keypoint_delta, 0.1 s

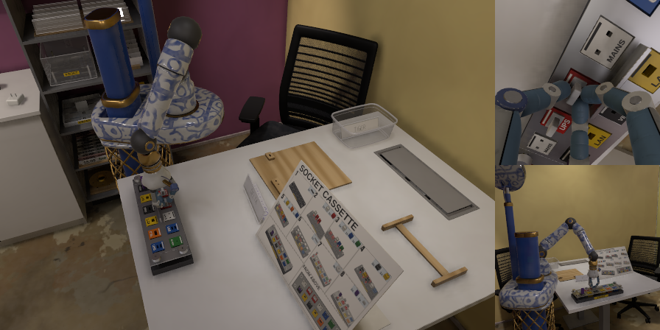R -294 893 889, 7 100 2, -94 8 -33, 10, tips 0 -17 146, 9 7 144, -7 7 144. Base. Camera 962, -1 64 77, 100 2 0

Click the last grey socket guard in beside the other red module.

R500500500525498509475502492t500486501i515507502m483507502 B500500500
